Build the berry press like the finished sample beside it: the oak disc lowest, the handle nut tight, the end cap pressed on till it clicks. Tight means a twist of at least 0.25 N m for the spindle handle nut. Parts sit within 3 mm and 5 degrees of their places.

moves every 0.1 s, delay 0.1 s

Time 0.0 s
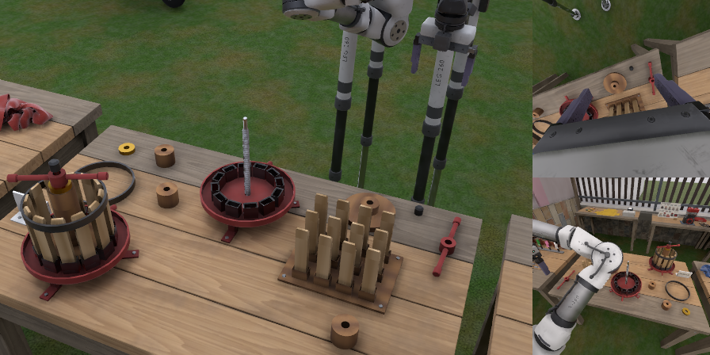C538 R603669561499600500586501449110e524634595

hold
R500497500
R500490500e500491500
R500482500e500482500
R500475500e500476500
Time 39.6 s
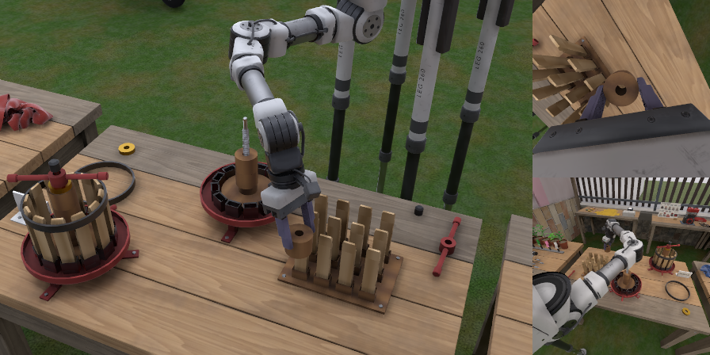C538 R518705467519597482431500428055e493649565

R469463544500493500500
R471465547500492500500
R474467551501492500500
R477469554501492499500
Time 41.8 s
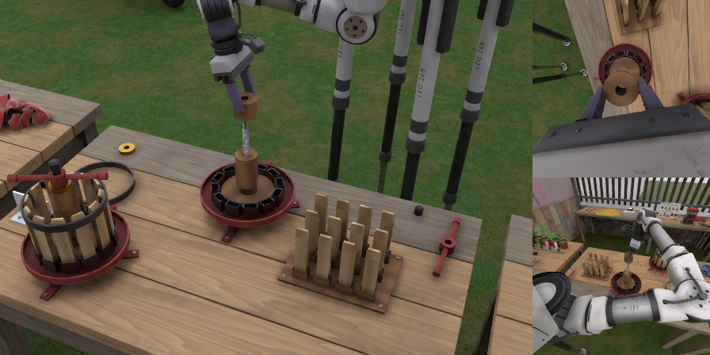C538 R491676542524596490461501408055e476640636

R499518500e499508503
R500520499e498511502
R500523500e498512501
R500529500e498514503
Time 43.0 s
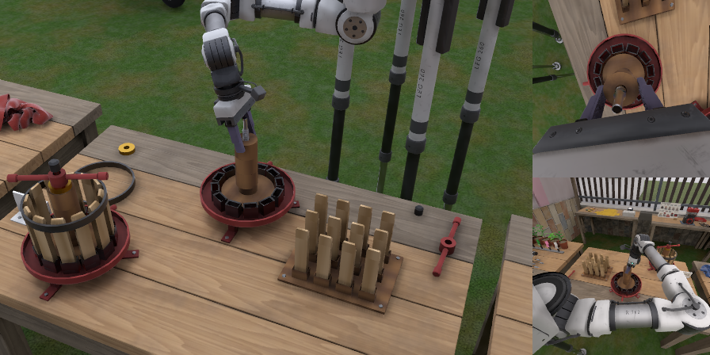C538 R491703542524597490461500408055e474652638

hold
R500500500500500500515
hold
hold
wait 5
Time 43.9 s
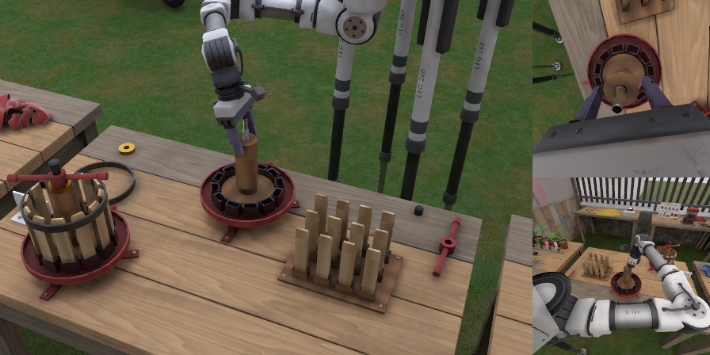C538 R491703542524597490461500408070e474652638

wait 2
R498492501
R495482502
R487468507
R478463513500500501500
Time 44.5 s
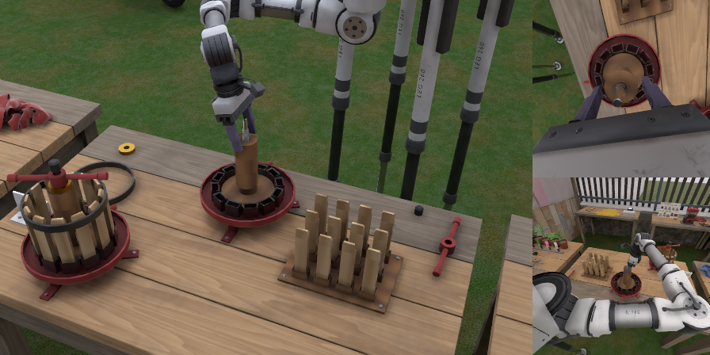C538 R490700543524597490461500408070e475651638

R465482524501500503500
R454508533502500504500
R448526537502500504500
R448530538502500504500
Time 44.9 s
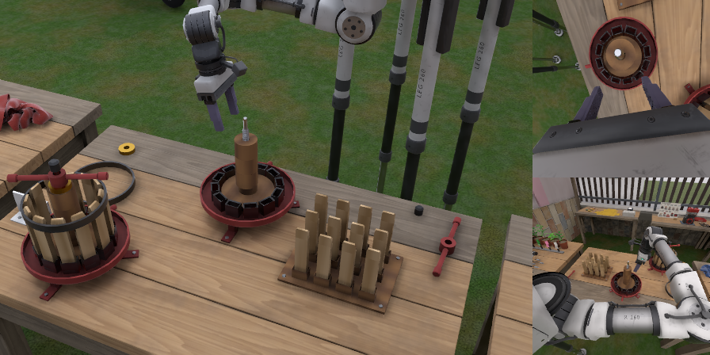C538 R477693551520597491461500408070e477647645

R449531537502500504500
R449530537502500504500
R449530537502500504500
R449531537502500504500
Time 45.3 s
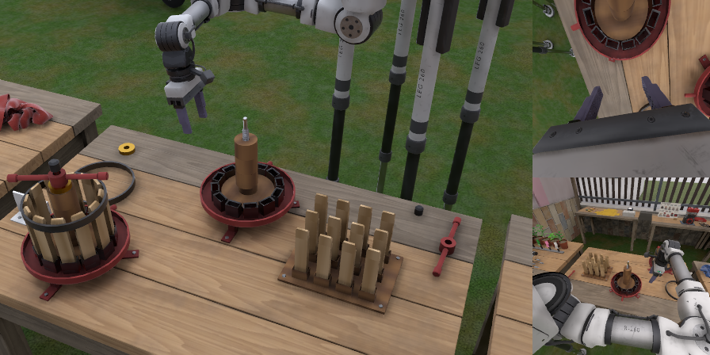C538 R456705566516599494461500408070e479653654

R449531537502500505500
R449530537502500505500
R449530537502500505500
R449530537502500504500
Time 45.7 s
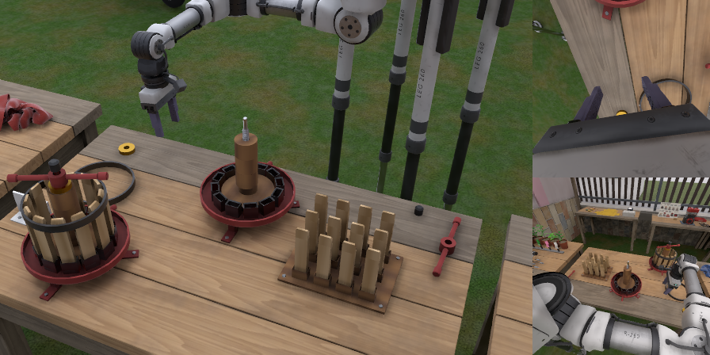C538 R435718582510599496461500408070e480658658

R449530536501500504500
R449530535501500505500
R451529534502500505500
R456526531502500504500
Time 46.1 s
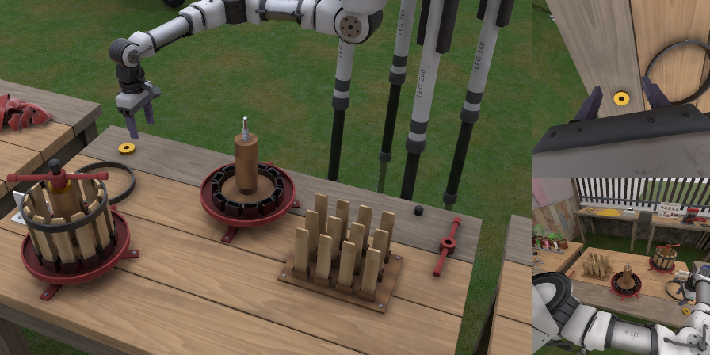C538 R414730597505600498461500408070e480663656

R466519523501500503500
R478512514501500503500
R489505505
R497502501
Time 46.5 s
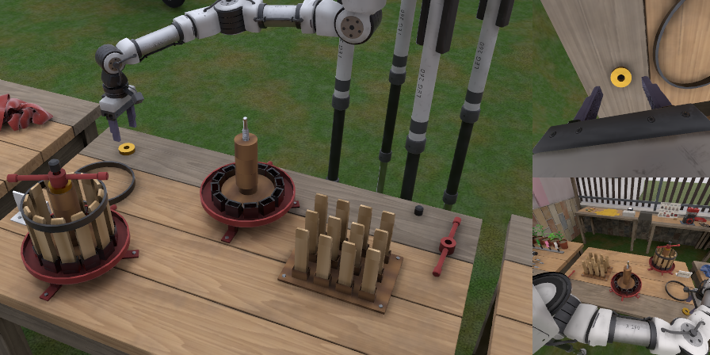C538 R399739607502600500461500408070e478667649

hold
hold
hold
R500507500
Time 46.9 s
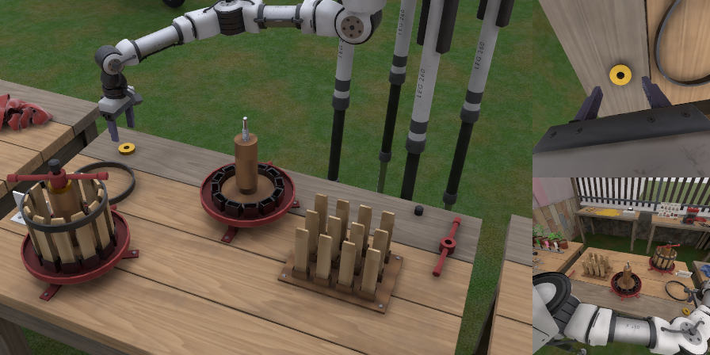C538 R399739607501600500461500408070e477668649

R500516500500501500500
R500527500
R500531500
R501528500
